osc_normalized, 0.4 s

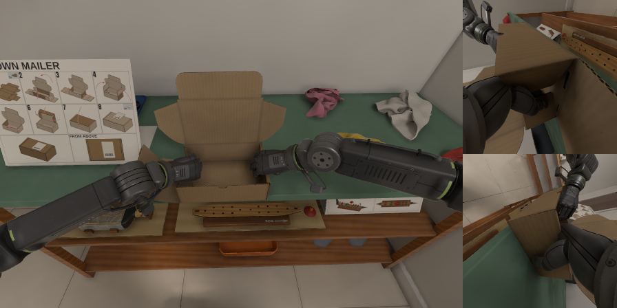R 514 -102 23, 49 9 -87, -5 100 7, 7, tips 11 30 104, 18 50 105, 3 49 105, -10 52 102, -23 50 91. L 530 103 30, 79 7 -61, -6 100 3, 0, tips 13 -32 104, 17 -44 106, 2 -42 105, -10 -40 102, -23 -40 91. Base. Head -2 45. Camera 131 -2 489, 70 -2 -71, -3 -100 0

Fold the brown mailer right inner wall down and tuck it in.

[0.001, 0.000, 0.005, -0.068, 0.010, -0.047, 1.00, 0.000, 0.000, 0.000, 0.000, 0.000, 0.000, 0.000, 0.000, 0.000, 0.000, 0.000, 0.000, 0.001, 0.007, -0.004, 0.001, 0.026, 0.033, 0.000, 0.000, 0.000, 0.89, 0.006, 0.029, -0.003, -0.001, -0.036, -0.003, -0.006, -0.035, -0.004, -0.001, -0.027, 0.002, 0.002, -0.033, 0.001, 0.000, 0.000, 0.000, 0.000, 0.000]
